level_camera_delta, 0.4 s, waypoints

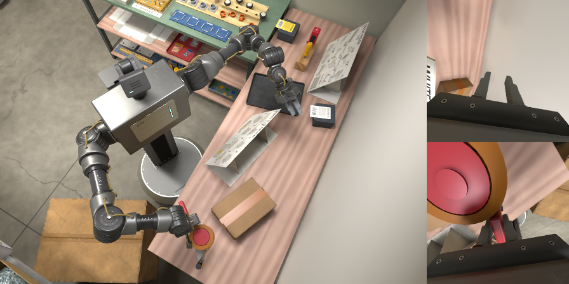R -139 1375 174, 3 98 19, -90 11 -42, 22. L 369 1228 662, 51 59 -63, 59 -77 -25, 32. Base. Camera 2342, -2 92 38, 100 2 0

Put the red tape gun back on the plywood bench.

R474558491496459506478 L586583597502466471500 B500500500
